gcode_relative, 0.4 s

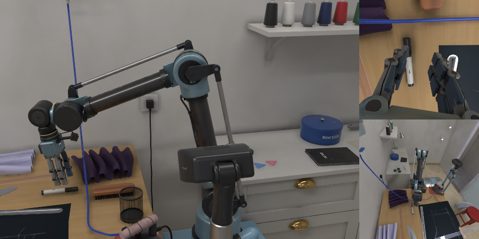R 404 561 888, -3 -18 -98, -96 28 -2, 46. Camera -948 436 1636, 90 -21 -37, -22 -97 1

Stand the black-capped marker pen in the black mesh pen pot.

G91 G1 X25.8 Y52.2 Z-28.2 A-1.4 B1.4 C13.1 S46.3
